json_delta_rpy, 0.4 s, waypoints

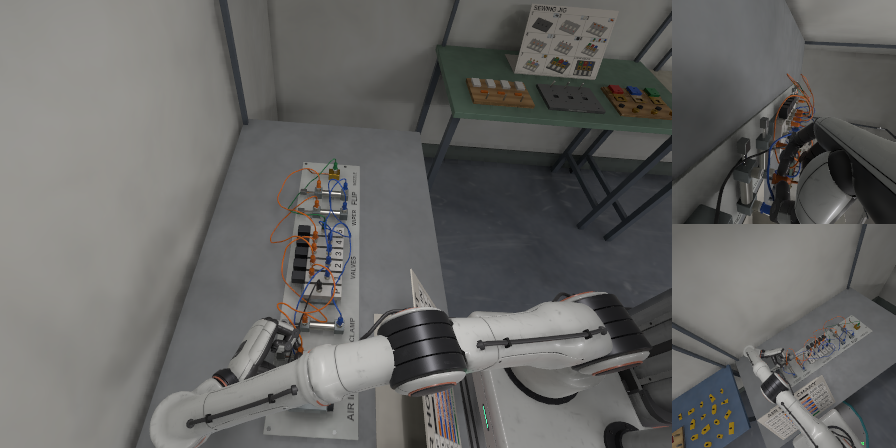R 572 -25 88, -84 -15 -53, 15 -99 3, 0, tips 24 49 155, 31 76 157, 9 64 89, -14 61 79, -31 60 72. Base. Camera 539 211 903, -3 -60 -80, -100 -2 6

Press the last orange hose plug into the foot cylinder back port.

{"arm": {"position": {"x": 0.2, "y": 0.0, "z": 0.1}, "thumb": {"thumb_x": 1.3, "thumb_y": 8.9, "thumb_z": -4.0}, "index": {"index_x": -4.0, "index_y": -7.0, "index_z": -4.1}, "middle": {"middle_x": 0.0, "middle_y": 0.0, "middle_z": -0.1}, "ring": {"ring_x": -0.5, "ring_y": -0.3, "ring_z": 0.3}, "little": {"little_x": 0.9, "little_y": -0.7, "little_z": 0.9}}, "base": {"forward": 0.1, "left": 0.3, "turn_left": 0.0}}
